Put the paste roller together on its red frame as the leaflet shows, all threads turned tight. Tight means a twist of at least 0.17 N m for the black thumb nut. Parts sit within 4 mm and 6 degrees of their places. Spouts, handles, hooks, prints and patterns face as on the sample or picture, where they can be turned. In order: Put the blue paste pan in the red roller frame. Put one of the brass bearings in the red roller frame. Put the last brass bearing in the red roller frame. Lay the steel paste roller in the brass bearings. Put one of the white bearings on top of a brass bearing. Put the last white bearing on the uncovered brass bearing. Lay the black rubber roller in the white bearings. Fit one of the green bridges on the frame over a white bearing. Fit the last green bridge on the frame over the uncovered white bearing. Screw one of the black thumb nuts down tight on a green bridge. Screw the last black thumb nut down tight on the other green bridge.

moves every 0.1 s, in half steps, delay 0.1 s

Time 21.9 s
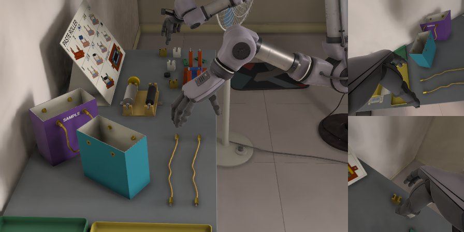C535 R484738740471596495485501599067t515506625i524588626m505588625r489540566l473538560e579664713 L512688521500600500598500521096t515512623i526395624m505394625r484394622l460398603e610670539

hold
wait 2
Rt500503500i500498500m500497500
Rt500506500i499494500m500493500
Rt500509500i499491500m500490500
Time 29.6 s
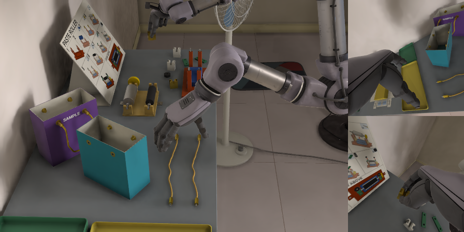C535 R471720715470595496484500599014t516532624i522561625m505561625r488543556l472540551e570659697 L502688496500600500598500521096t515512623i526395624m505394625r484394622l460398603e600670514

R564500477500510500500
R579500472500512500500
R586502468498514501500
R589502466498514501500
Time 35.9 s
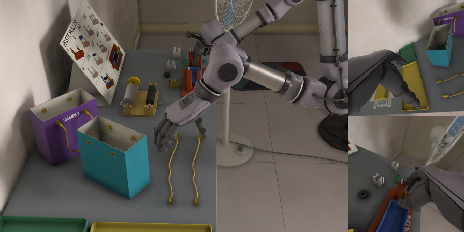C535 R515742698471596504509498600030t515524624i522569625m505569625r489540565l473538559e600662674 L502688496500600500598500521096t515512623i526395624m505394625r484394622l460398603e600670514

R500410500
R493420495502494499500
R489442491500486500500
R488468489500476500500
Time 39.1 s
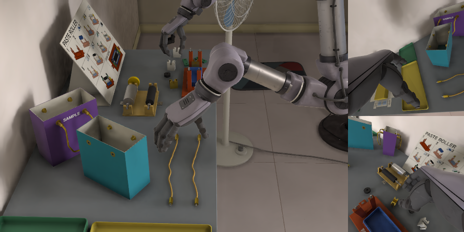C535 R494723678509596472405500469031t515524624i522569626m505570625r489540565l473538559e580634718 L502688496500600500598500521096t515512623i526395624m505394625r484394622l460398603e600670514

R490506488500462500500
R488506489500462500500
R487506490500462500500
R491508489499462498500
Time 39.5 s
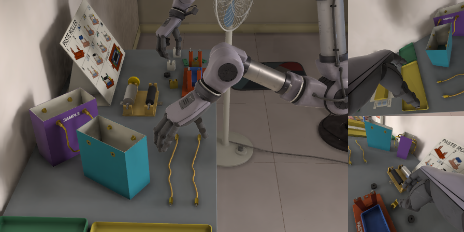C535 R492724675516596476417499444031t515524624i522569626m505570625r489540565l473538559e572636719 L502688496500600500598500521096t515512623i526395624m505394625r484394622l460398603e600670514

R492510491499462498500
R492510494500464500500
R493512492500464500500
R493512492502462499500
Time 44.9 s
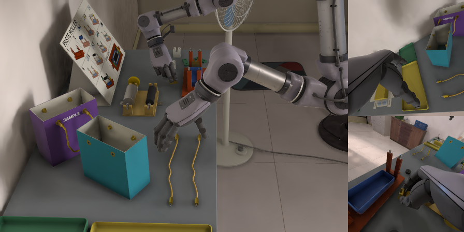C535 R492746673529596505517500401014t515532624i522561625m505561625r488541557l473538553e540665681 L502688496500600500598500521096t515512623i526395624m505394625r484394622l460398603e600670514

R502392499r500501499l500501499
R509396495500504500500
R537426479500512500500t501512496m500495498r500501499l500501499
R566464460499522498500i499493497l500501499
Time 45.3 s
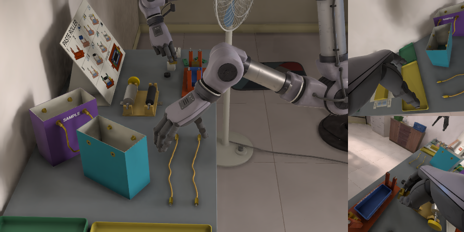C535 R494724672528596506515502401014t515532624i522561625m505561625r488542556l472539552e550659695 L502688496500600501598500521096t515512623i526395624m505394625r484394622l460398603e600670514

R578488449497528497500
R573500453499526498500
R554504464499520498500
R533504477499512498500
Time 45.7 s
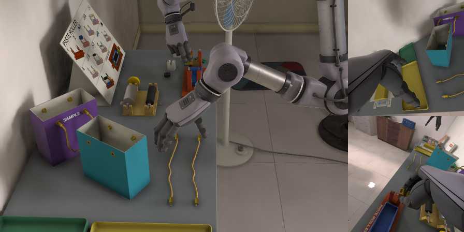C535 R509721662530596501497502400014t515532624i522561625m505561625r488543555l472540551e566653705 L502688496500600500598500521096t515512623i526395624m505394625r484394622l460398603e600670514

R515502490500506500500
R507500496498504501500
hold
hold
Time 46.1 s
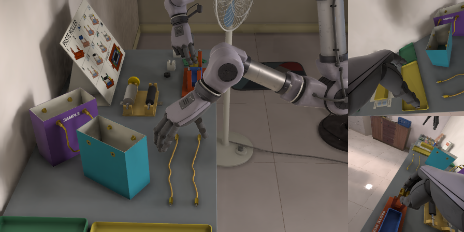C535 R513721659529596498492501400014t515532624i522561625m505561625r488543555l472540551e571651706 L502688496500600500598500521096t515512623i526395624m505394625r484394622l460398603e600670514

hold
R498508501499500498500
R500514500
R499518498499498498500
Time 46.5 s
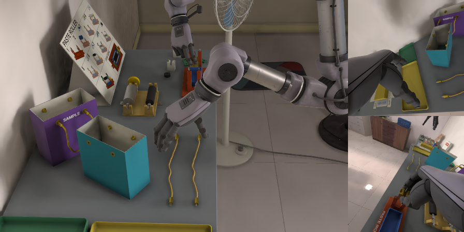C535 R513723660530595498492500400014t515532624i522561625m505561625r488543555l472540551e571651706 L502688496500600500598500521096t515512623i526395624m505394625r484394622l460398603e600670514

R500522500
R500522500500500500500
R502520499
hold
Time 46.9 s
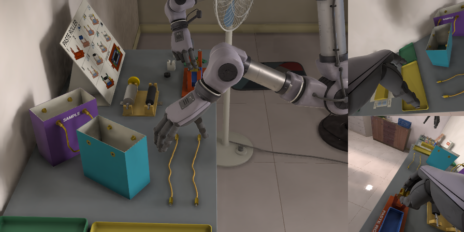C535 R513727659531595497493500400014t515532624i522561625m505561625r488543555l472540551e571655702 L502688496500600500598500521096t515512623i526395624m505394625r484394622l460398603e600670514

R500502500
hold
hold
R500518500
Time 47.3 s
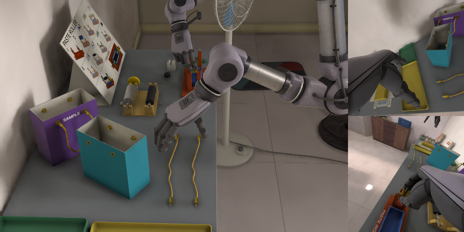C535 R513728659530595498493500400014t515532624i522561625m505561625r488543555l472540551e571656701 L502688496500600500598500521096t515512623i526395624m505394625r484394622l460398603e600670514

R500540500
R500554500
R500554500
R500548500
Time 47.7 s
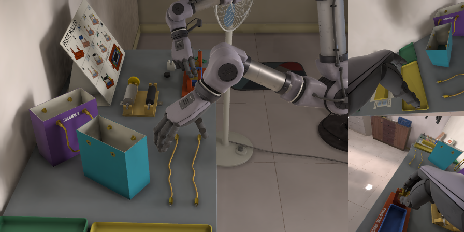C535 R513737659531595497492500400014t515532624i522561625m505561625r488543555l472540551e571660695 L502688496500600500598500521096t515512623i526395624m505394625r484394622l460398603e600670514

R500538500
R498528501
R500518500
R500508500
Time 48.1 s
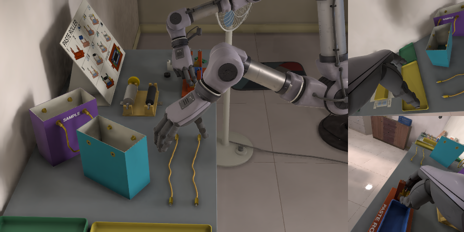C535 R513745659531595497493500400014t515532624i522561625m505561625r488543555l472540551e569664689 L502688496500600500598500521096t515512623i526395624m505394625r484394622l460398603e600670514

hold
hold
Rt501506498i500496499m500497499
Rt500499500i500499500m500499500
Ri500501500m500501500
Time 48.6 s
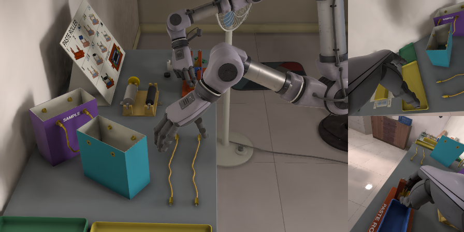C535 R513746659530595498493500400015t515531624i522561625m505561625r488543555l472540551e568664688 L502688496500600500598500521096t515512623i526395624m505394625r484394622l460398603e600670514

hold
Rt500500499i500501500m500502500
Rt500499500i500501500
Rt500496500i500504500m500504500
Rt500497500i500503500m500503500
Rt500498500i500503500m500503500r500499503l500499503
Ri500502500r500499505l500499504
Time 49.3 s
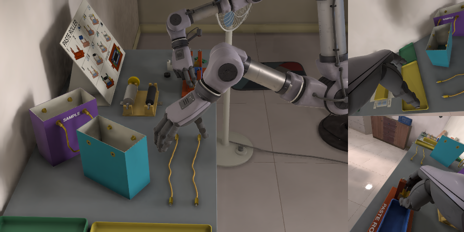C535 R513746659531595498493500400023t515527624i522565625m505566625r488543555l472540551e568664688 L502688496500600500598500521096t515512623i526395624m505394625r484394622l460398603e600670514

Rt500499501i500502500r500499505l500499504
Rm500501500r500499505l500499505
Rr500499505
Rr500499504l500499503
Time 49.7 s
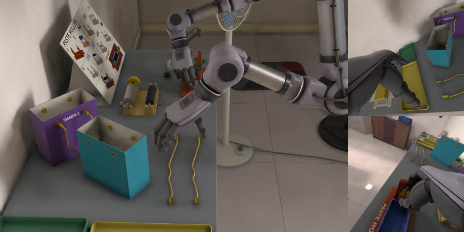C535 R513746659531595498493500400026t514526624i522567625m505567625r488541561l473539556e568664688 L502688496500600500598500521096t515512623i526395624m505394625r484394622l460398603e600670514

Rr500499503
R500488500t501497500i500504500m500504500
R500464500t501493500i501507500m500507500l500500501
R500436503t500490500i501510500m500510500
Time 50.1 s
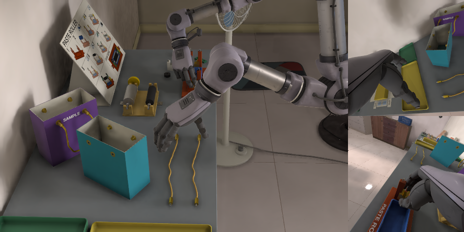C535 R513745659530595498493500400028t515525624i522568625m505569625r489540566l473538559e569664689 L502688496500600500598500521096t515512623i526395624m505394625r484394622l460398603e600670514

R500412503t500489500i501511500m500510500
R494410500500504500500t500490500i501509500m500509500
R485426495500510500500t500494500
R472454492500520503500
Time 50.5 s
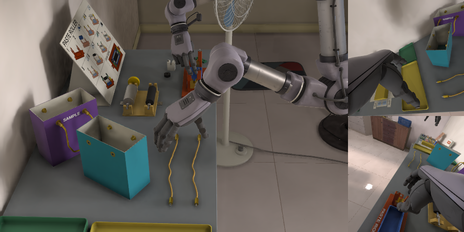C535 R512728660530595498492501400053t515513625i524581625m505581625r489540566l473538560e571656701 L502688496500600500598500521096t515512623i526395624m505394625r484394622l460398603e600670514

R461482491501530504500
R455496491502534506500
R451502489502536509500
R451504489502536509500
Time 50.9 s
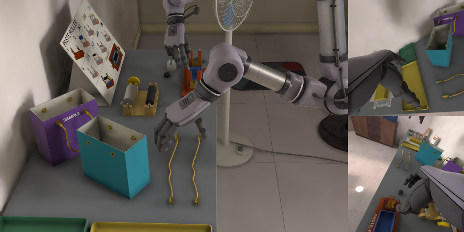C535 R504722658526596494472501404058t515510625i524583625m505584625r489540566l473538560e570652706 L502688496500600500598500521096t515512623i526395624m505394625r484394622l460398603e600670514

R451506489502538509500
R451508489504538507500
R451508489504538507500
R451508489505536506500
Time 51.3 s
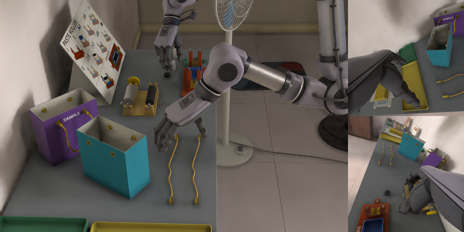C535 R493723655518598489446501416058t515510625i524583625m505584625r489540566l473538560e571656701 L502688496500600500598500521096t515512623i526395624m505394625r484394622l460398603e600670514

R450510488508538506500
R450512488508538506500
R453514488507536505500
R451514489508536503500
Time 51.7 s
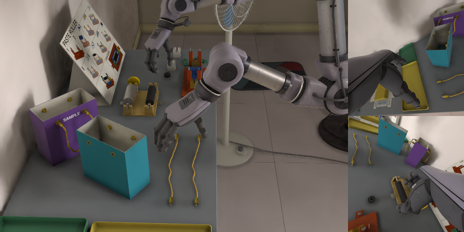C535 R482725653511599489425501434058t515510625i524583625m505584625r489540566l473538560e572663690 L502688496500600500598500521096t515512623i526395624m505394625r484394622l460398603e600670514

R450514488508536503500
R450514488508538503500
R453514488508536503500
R453514488510536505500
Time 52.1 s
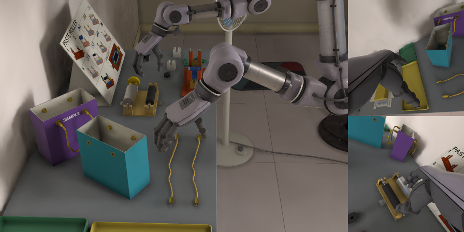C535 R471728650507599492409502458058t515510625i524583625m505584625r489540566l473538560e569671674 L502688496500600500598500521096t515512623i526395624m505394625r484394622l460398603e600670514

R451514486510536505500
R451516486508538503500
R450514488510536502500
R457512490508532503500
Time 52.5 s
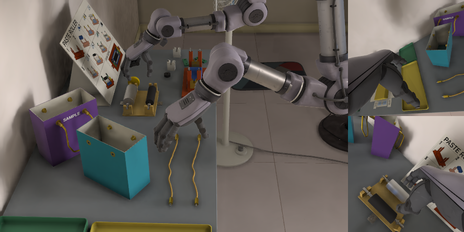C535 R460731648502600496401502485058t515510625i524583625m505584625r489540566l473538560e563674658 L502688496500600500598500521096t515512623i526395624m505394625r484394622l460398603e600670514

R467510489505524503500
R479508494504516502500
R489504499504508502500
R496500501503504500500
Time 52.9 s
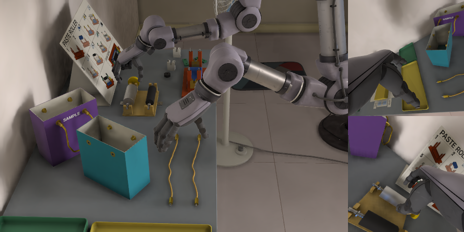C535 R452733646500600500400500504058t515510625i524583625m505584625r489540566l473538560e557675649 L502688496500600500598500521096t515512623i526395624m505394625r484394622l460398603e600670514

hold
hold
hold
R502518499
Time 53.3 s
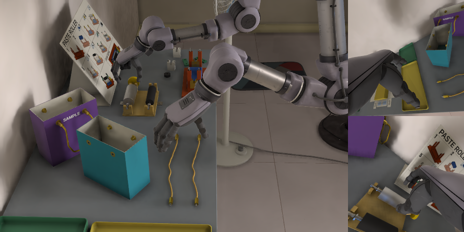C535 R452733646500600501400500506058t515510625i524583625m505584625r489540566l473538560e556675648 L502688496500600500598500521096t515512623i526395624m505394625r484394622l460398603e600670514

R502536499
R503544500
R501544502
R500542500
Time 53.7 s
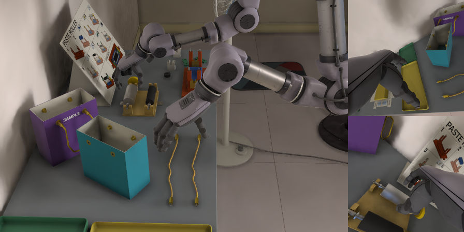C535 R452741646501600501400500506058t515510625i524583625m505584625r489540566l473538560e555675648 L502688496500600500598500521096t515512623i526395624m505394625r484394622l460398603e600670514

R500538500
R500532500
R500526500
R500514500
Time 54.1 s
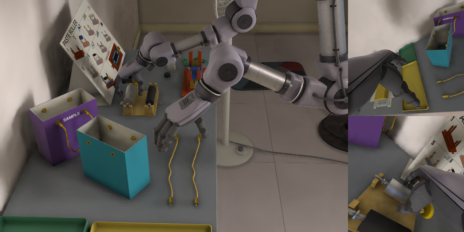C535 R452749646500600501400500506058t515510625i524583625m505584625r489540566l473538560e553675647 L502688496500600500598500521096t515512623i526395624m505394625r484394622l460398603e600670514

R500504500
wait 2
Rt500503500i500498500m500499500
Rt500506500i499495500m500495500
Rt500506500
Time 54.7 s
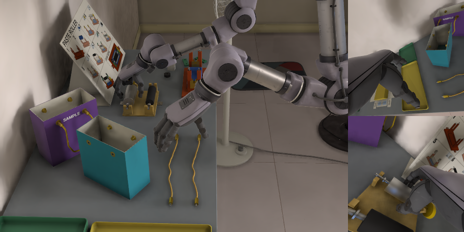C535 R452750646500600501400500506056t515512625i524582625m505583625r489540566l473538560e552675647 L502688496500600500598500521096t515512623i526395624m505394625r484394622l460398603e600670514

Rt500505500i500495500m500495500
Rt500504500i500495500m500495500
Rt500504500i500495500m500495500
Rt500504500i500495500m500496500
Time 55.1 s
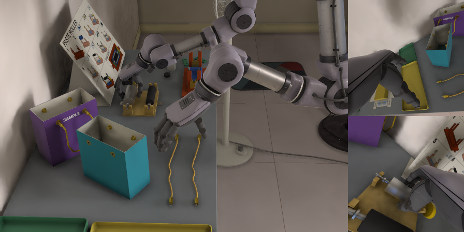C535 R452750646500600501400500506043t515518625i523576625m505576625r489540566l473538560e552675647 L502688496500600500598500521096t515512623i526395624m505394625r484394622l460398603e600670514

Rt500504500i500496500m500496500
Rt500500499i500501500m500501500
Rt501513497i500495499m500495498r500500499l500500499
Rt502527493i499488498m500489497r500500497l500500497
Rt503535489i499482496m500483495
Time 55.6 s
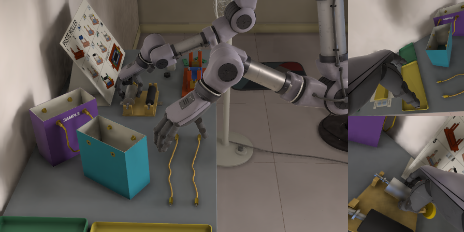C535 R452750646500600501400500506039t515520624i523574625m505574625r489540566l473538560e552675647 L502688496500600500598500521096t515512623i526395624m505394625r484394622l460398603e600670514

Rt503533489r500500497l500500497
Rt504534488i498481495m500482494r500500497l500500498
Rl500500498
Rr500500497l500500498
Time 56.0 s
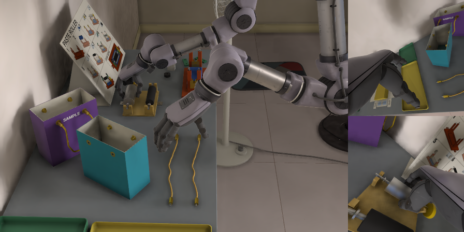C535 R452750646500600501400500506036t515522624i523573625m505573625r489540562l473538556e552675647 L502688496500600500598500521096t515512623i526395624m505394625r484394622l460398603e600670514

hold
R500496500r500501497l500501498
R500478500
R500454500
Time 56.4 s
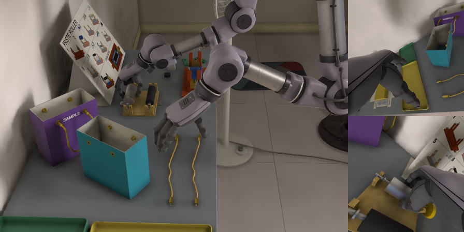C535 R452750646500600501400500506036t515522624i523573625m505573625r489540558l473538554e552675647 L502688496500600500598500521096t515512623i526395624m505394625r484394622l460398603e600670514

R497426500r500501499l500501498
R500408500500502500500
R500404500
R500418500r500501499l500501499
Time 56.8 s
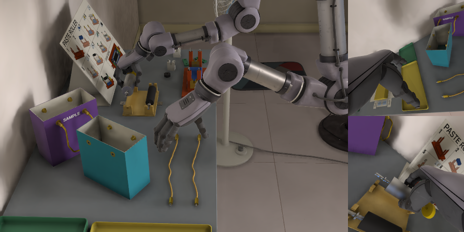C535 R452735646500600501400500506036t515522624i523573625m505573625r488542557l472539551e556675648 L502688496500600500598500521096t515512623i526395624m505394625r484394622l460398603e600670514

R498438501
R497458500
R500478500
hold
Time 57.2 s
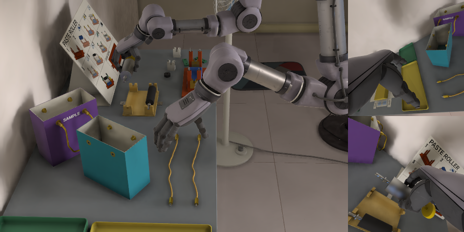C535 R452721646500600501400500507036t515522624i523573625m505573625r488543556l472540550e557675649 L502688496500600500598500521096t515512623i526395624m505394625r484394622l460398603e600670514

hold
hold
B499499500
B491496500
B476492499
